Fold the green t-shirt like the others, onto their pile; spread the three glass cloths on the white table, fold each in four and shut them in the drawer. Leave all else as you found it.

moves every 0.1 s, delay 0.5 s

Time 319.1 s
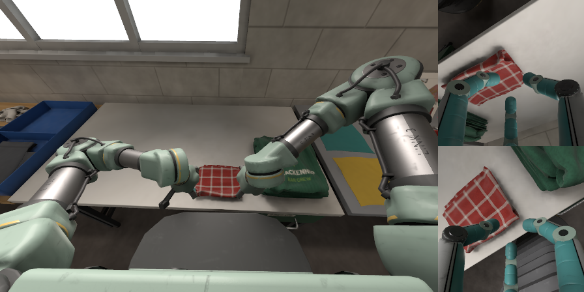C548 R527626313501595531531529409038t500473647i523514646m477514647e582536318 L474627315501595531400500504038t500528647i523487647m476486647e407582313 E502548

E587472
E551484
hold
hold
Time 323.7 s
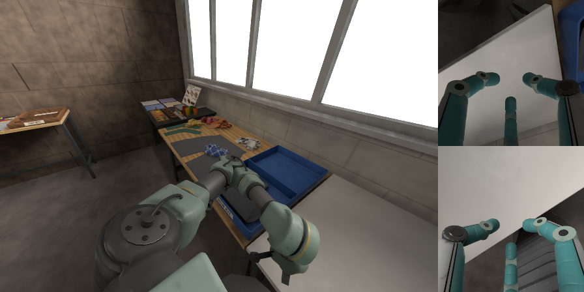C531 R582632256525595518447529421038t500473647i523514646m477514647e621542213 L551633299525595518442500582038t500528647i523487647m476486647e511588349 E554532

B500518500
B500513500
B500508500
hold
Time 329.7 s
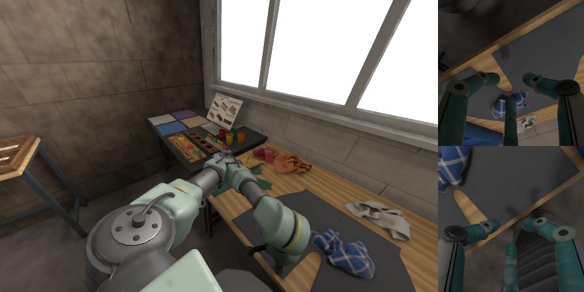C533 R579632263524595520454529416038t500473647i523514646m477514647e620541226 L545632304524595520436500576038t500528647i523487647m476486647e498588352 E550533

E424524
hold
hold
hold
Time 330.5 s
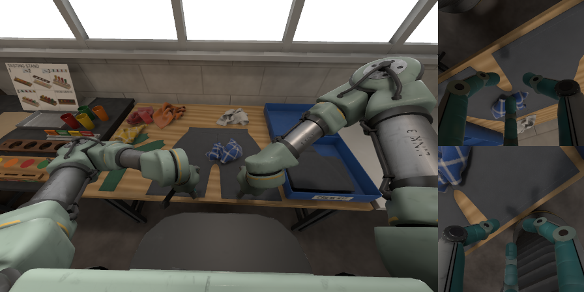C548 R525626314501595531533529410038t500473647i523514646m477514647e580536320 L472627315501595531400500501038t500528647i523487647m476486647e405582311 E501548

R497499507499500500500t500491500i507504500m493504500
R494499516498500500500t500489500i509505500m491505500
R489499529497501500500t500491500
R486500538495501500500
R484500544494501500500
R482500547494501501500
R482501548494501501500
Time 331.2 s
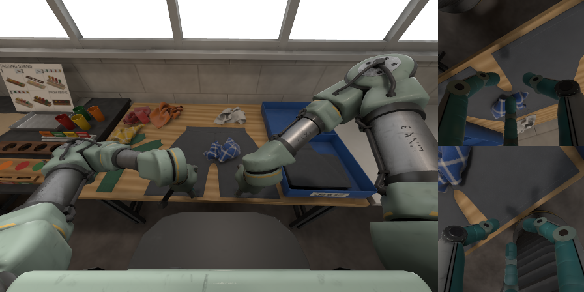C549 R524626314500595531534529410041t500471647i524515646m476514647e579536321 L471626314500595531400500500038t500528647i523487647m476486647e404582310 E500549

R482502548493501501500e485506505
R482503548493501501500
R482504548492501501500
R483506548491501501500
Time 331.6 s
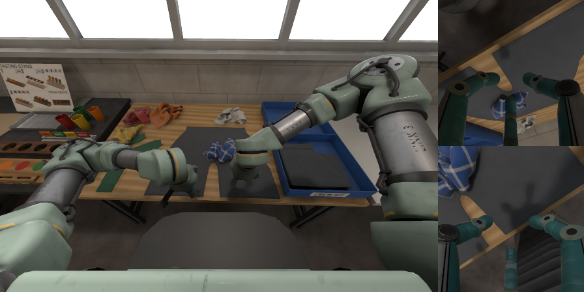C549 R520627325501597526533524409059t500462647i532519646m468519647e580536321 L471626314500595531400500500038t500528647i523487647m476486647e404582310 E500549

R484509547490501501500
R485515545491500500500
R487521540492500500500
R490524530494500500500
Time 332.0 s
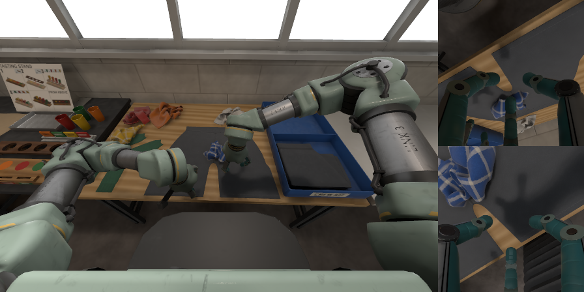C549 R513628343501599517532516407059t500462647i532519646m468519647e574538323 L471626314500595531400500500038t500528647i523487647m476486647e404582310 E500549

R494523519495500501500
R498516509
R500508503499500500500
hold
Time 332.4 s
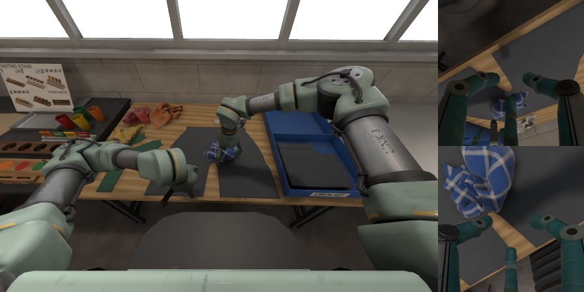C549 R508631356500600507531507405059t500462647i532519646m468519647e567543325 L471627314500595531400500500038t500528647i523487647m476486647e404582310 E500549

hold
hold
hold
hold
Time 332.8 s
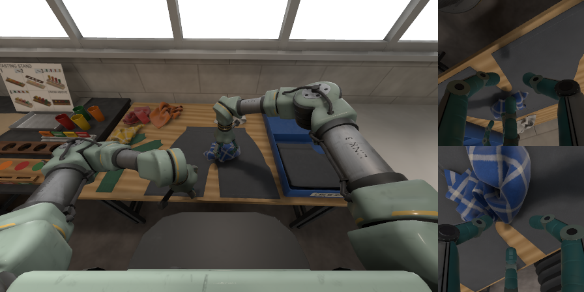C549 R506638364500600500531500405059t500462647i532519646m468519647e559552326 L471627314500595531400500500038t500528647i523487647m476486647e404582310 E500549

hold
R502498499
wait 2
R501499498
hold
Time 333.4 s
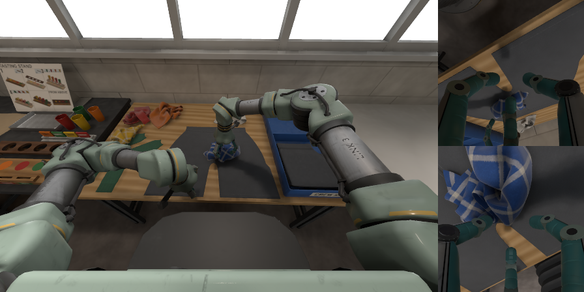C549 R506639364500600500531500405059t500462647i532519646m468519647e558552326 L471626314500595531400500500038t500528647i523487647m476486647e404582310 E500549

hold
R501503499
R500507499
R500514499
R499519499
R500523499
R499525499
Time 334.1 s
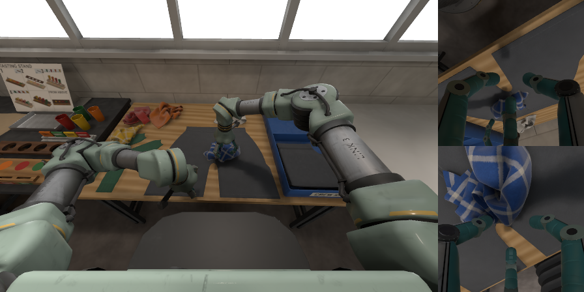C549 R506639364500600500531500405059t500462647i532519646m468519647e558552326 L471627314500595531400500500038t500528647i523487647m476486647e404582310 E500549

R499525499
R499524499
R499520499
R500516498
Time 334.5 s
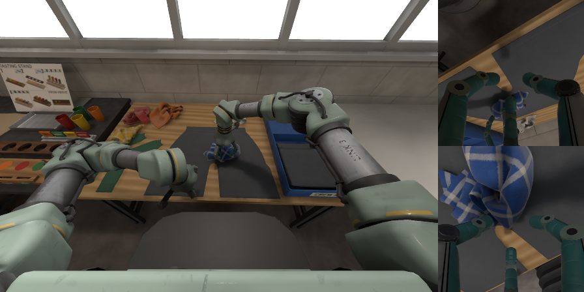C549 R506643365500600500531500405059t500462647i532519646m468519647e557555326 L471626314500595531400500500038t500528647i523487647m476486647e404582310 E500549

R500509498
R501504498
hold
hold
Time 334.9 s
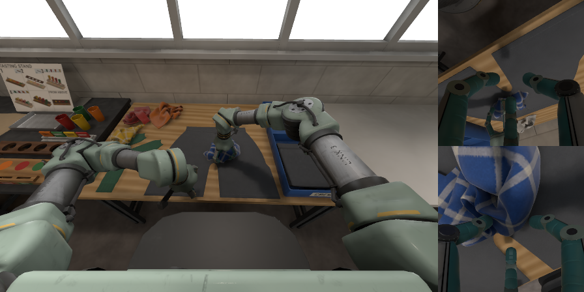C549 R505652365500600500531500405059t500462647i532519646m468519647e555561325 L471627314500595531400500500038t500528647i523487647m476486647e404582310 E500549

hold
Rt500505500i496497500m504497500
hold
Rt500505500m505497500
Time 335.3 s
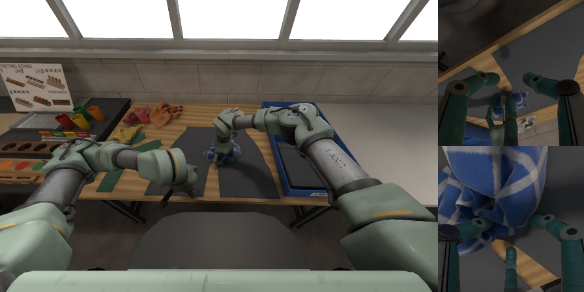C549 R505656365500600500531500405059t500462647i532519646m468519647e554565325 L471626314500595531400500500038t500528647i523487647m476486647e404582310 E500549

Rt500505500i496498500m505497500
Rt500505500i496498500m505498500
Rt500505500i496498500m505497500
Rt500505500i496498500m505497500
Rt500505500i496498500m505497500
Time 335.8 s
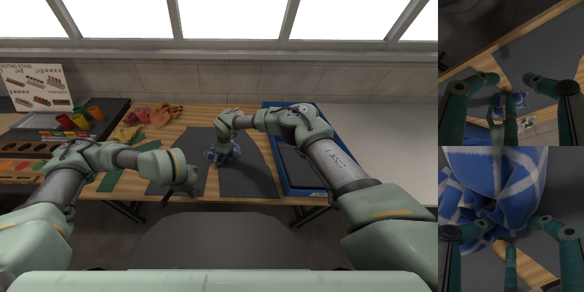C549 R505656365500600500531500405051t500467647i529517646m471517647e554565325 L471626314500595531400500500038t500528647i523487647m476486647e404582310 E500549

Rt500505500i496498500m505497500
Rt500505500i496498500m505497500
Rt500505500i496497500m505497500
Rt500505500i496497500m505497500
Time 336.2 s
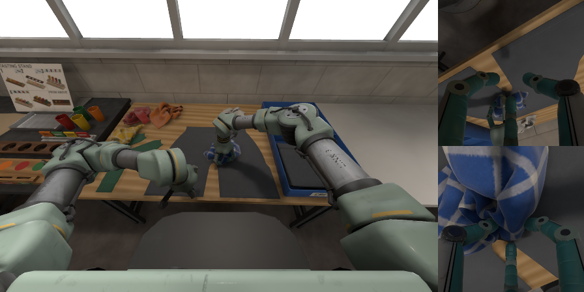C549 R505656365500600500531500405040t500472647i525515646m476514647e554565325 L471627314500595531400500500038t500528647i523487647m476486647e404582310 E500549

Rt500505500i496497500m505497500
Rt500505500i496498500m505497500
Rt500505500i496498500m505497500
Rt500505500i495498500m505497500
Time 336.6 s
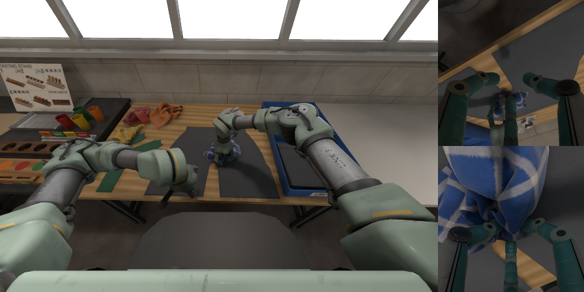C549 R505656365500600500531500405028t500479647i521512647m482510647e554565325 L471627314500595531400500500038t500528647i523487647m476486647e404582310 E500549

Rt500505500i495498500m505497500
Rt500505500i495497500m506497499
Rt500505500i495497500m506497499
Rt500505500i495497500m505497500
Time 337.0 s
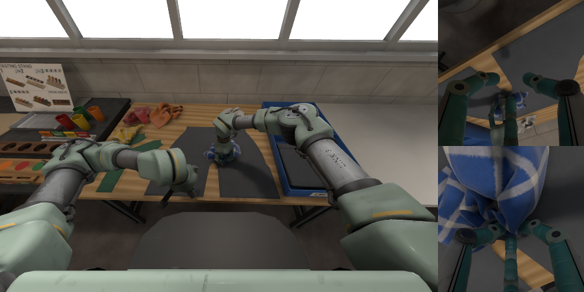C549 R505656365500600500531500405015t500486647i516509647m488507647e554565325 L471626314500595531400500500038t500528647i523487647m476486647e404582310 E500549

Rt500506500i495497500m505497500
Rt500507499i494496499m506497499
Ri496497498m504498498
Rt500512493i485491491m515491490
